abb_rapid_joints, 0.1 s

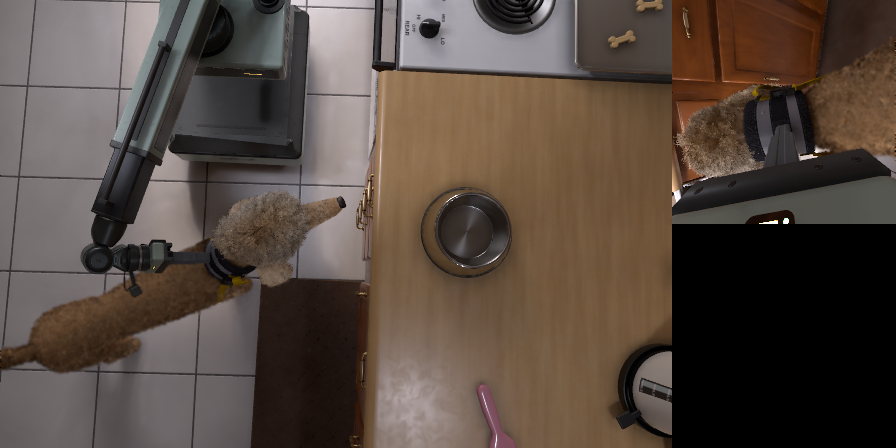R joints 15 137 56 -106 154, 669 40 639, -6 84 -54, 30 -50 -81, 0. Torso joints 278. Camera 690 382 1925, -10 0 -100, -5 100 1
MoveAbsJ [15.4,137.1,55.7,-106.1,154.0], vmax, fine, tool0;
g_MoveTo 0.0;
Set_torso [277.6];

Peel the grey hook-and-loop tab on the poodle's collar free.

MoveAbsJ [15.4,133.7,55.0,-107.2,153.7], vmax, fine, tool0;
g_MoveTo 0.3;
